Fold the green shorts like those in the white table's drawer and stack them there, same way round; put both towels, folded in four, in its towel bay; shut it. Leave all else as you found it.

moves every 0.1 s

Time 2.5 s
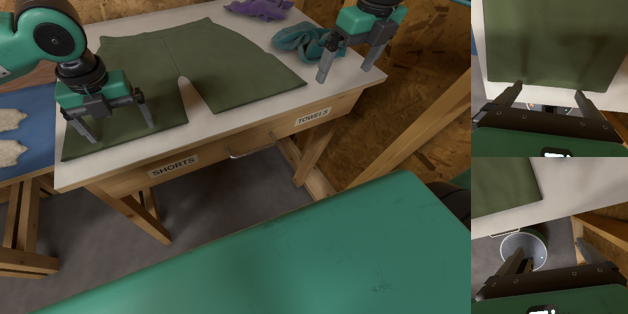C557 R560572354500600500594500535110e641534311 L437589327500600500593500536110e361546276 E479556

R499499499 L500499499
E506491
E518469
E531448
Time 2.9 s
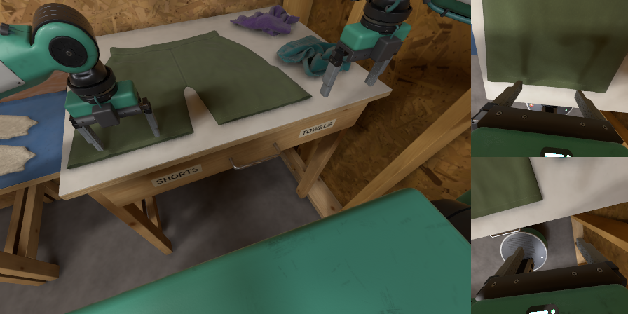C553 R565573351500600500595500531110e644535304 L442590329499600500595500532110e363548281 E482552

E536440
E528454
hold
hold
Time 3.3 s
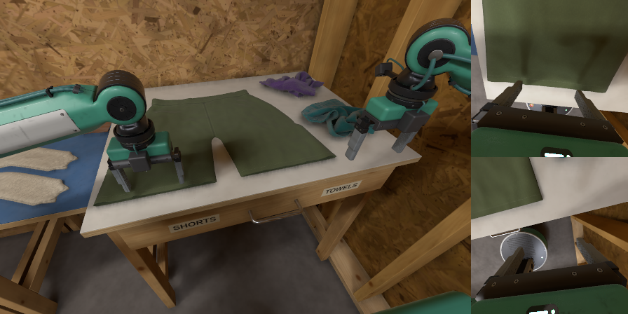C542 R577577340500600500598500521110e651538285 L453594332500600500598500521110e369551293 E488542

hold
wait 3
E499500
E487499
E461495
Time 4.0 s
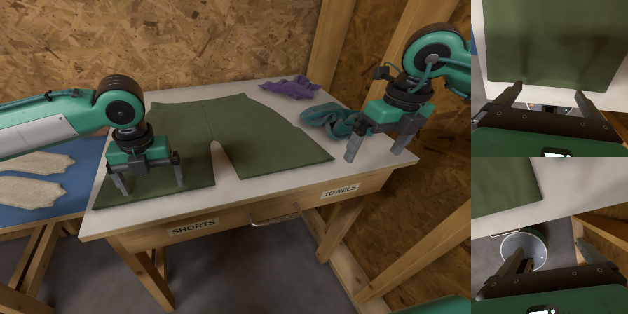C541 R574577342500600500597500523110e649539289 L450594331500600500597500524110e368551290 E487541

E427491
E396487
E375484
E367483
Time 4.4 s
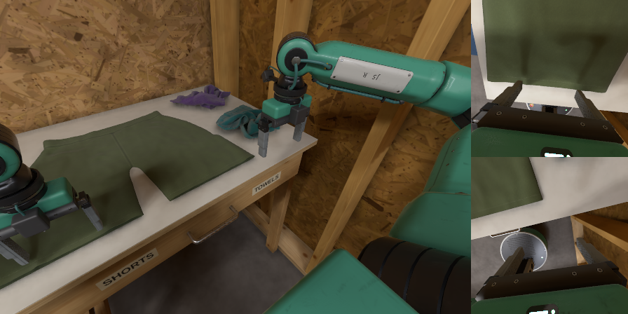C538 R518578363500600500578500563110e609540347 L411595298499600500577500563110e355553226 E461538

E373484
E394487
E427491
hold
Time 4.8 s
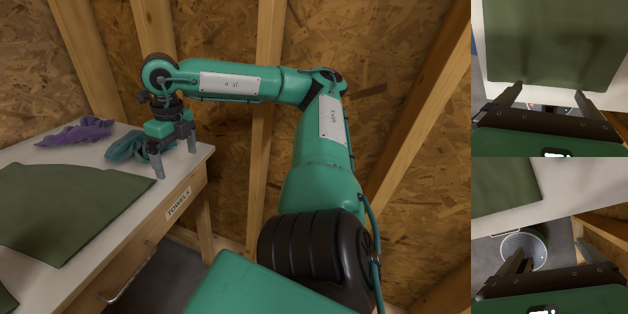C535 R460579357500600500543500590110e548541381 L390596253500600500543500590110e370554164 E436535

R501499499
hold
hold
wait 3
E505500
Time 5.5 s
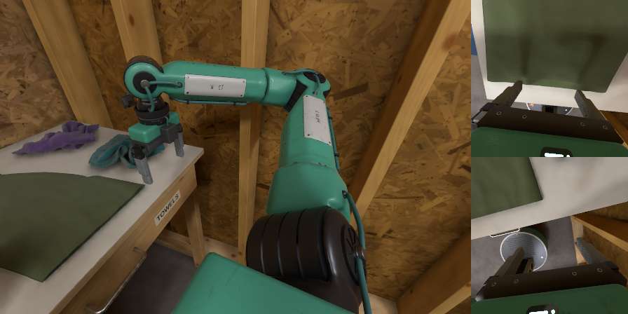C535 R456579356500600500540500592110e544541383 L389597250500600500540500592110e372554159 E434534

E519500
E540501
E566501
E591502
